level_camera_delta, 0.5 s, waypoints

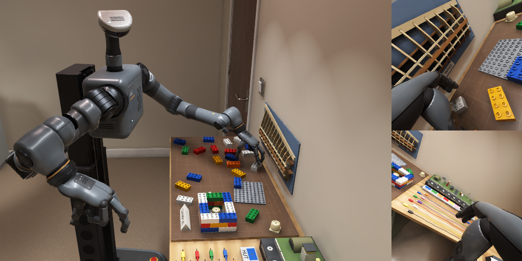R -215 503 618, 0 100 0, 100 0 -8, 96, tips 17 -13 122, 29 106 123, 6 107 125, -13 40 67. L 265 752 1403, 1 100 -1, -90 1 45, 96, tips 17 13 122, 29 -103 125, 6 -107 125, -13 -40 67. Base. Camera 825, 1 40 92, 100 -2 0

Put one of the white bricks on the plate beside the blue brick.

R500500500t500500500r500500500 L512506526500507500500t500500500i501496499m500500500r500500500 B500500500
